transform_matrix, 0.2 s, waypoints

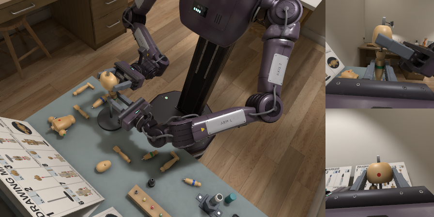R 543 -99 231, 93 -6 37, -6 -100 0, 63. L 544 -77 167, -4 -100 0, -100 4 -1, 24. Base. Camera 886 284 827, -52 -26 -81, -60 79 13
right matrix: -0.367 -0.062 0.928 0.543 0.024 -0.998 -0.057 -0.099 0.930 0.001 0.368 0.231; gripper: 0.063
left matrix: -0.005 -0.999 -0.042 0.544 0.000 0.042 -0.999 -0.077 1.000 -0.005 0.000 0.167; gripper: 0.024
base: 0.000 0.000 0.000

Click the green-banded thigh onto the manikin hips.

right matrix: -0.364 -0.062 0.929 0.542 0.026 -0.998 -0.057 -0.099 0.931 0.003 0.365 0.230; gripper: 0.053
left matrix: -0.005 -0.999 -0.042 0.544 0.000 0.042 -0.999 -0.077 1.000 -0.005 0.000 0.172; gripper: 0.000
